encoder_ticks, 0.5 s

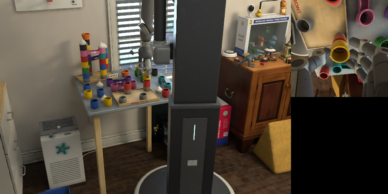R joints -30 48 -3 120 5 14 8, 445 204 857, 1 0 -100, 99 15 1, 42, tips 0 -33 176, 30 30 178, 0 33 178, -30 30 178. Torso joints 893. Base. Camera -1356 247 1526, 91 -2 -42, -2 -100 -1
1703,2591,2019,3415,2107,2206,2139,42,0,-33,176,30,30,178,0,33,178,-30,30,178,893,0,0,2048

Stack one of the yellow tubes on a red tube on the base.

1706,2616,2023,3405,2113,2187,2143,27,0,-30,175,30,29,178,0,29,177,-30,29,178,893,0,0,2048
